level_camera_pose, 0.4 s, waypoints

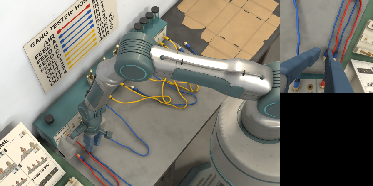R -237 1459 602, -15 97 -19, -62 -24 -75, 19. Camera 1502, -3 87 50, 100 3 0
R441865400485597481438476425019

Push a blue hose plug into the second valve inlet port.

R438872397485597481439476425019
